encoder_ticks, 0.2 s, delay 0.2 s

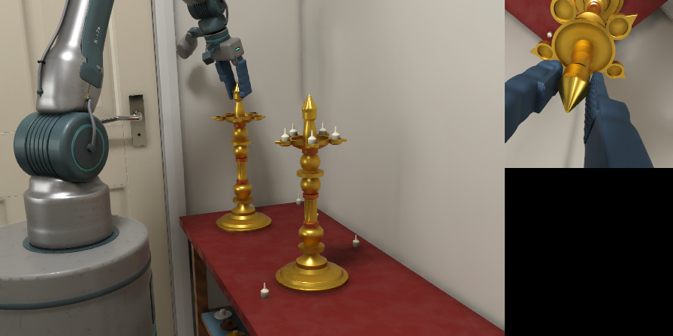R joints -41 19 93 -8 49 21, 513 385 365, 32 13 -94, -41 91 -1, 29. Torso joints 127. Base. Camera -44 -1101 520, 36 90 -22, 92 -38 -3
1580,2264,3107,1953,2603,2290,29,127,0,0,2048

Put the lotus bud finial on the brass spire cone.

1552,2295,3063,1869,2670,2583,20,127,0,0,2048
